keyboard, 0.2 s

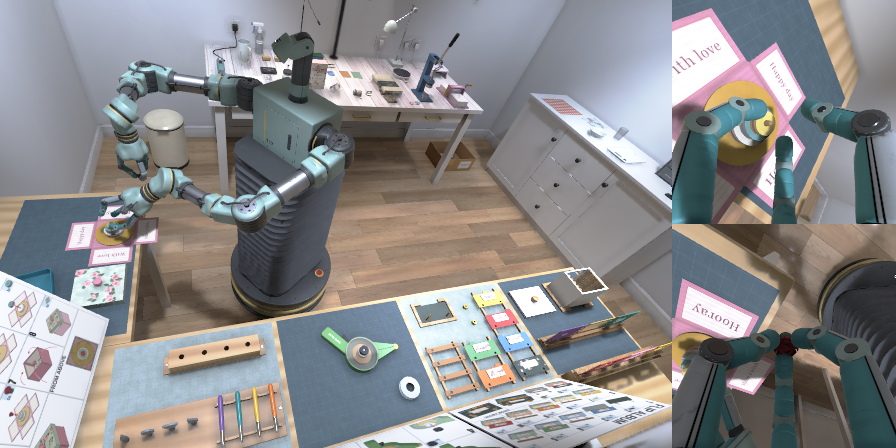R -532 876 931, 0 100 0, 96 0 28, 14, tips 0 -13 146, 14 8 146, -14 8 146. L -556 902 745, -78 58 -24, -56 -81 -17, 37, tips 0 26 147, 22 -13 147, -24 -13 147. Base. Camera 987, 14 72 68, 98 -19 0

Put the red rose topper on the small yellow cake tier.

R> a9 r2 s47 q9 x14 L> d43 r9 s12 q2 l1 x9 thumb 0 -4 0 index -3 2 0 middle 4 1 0
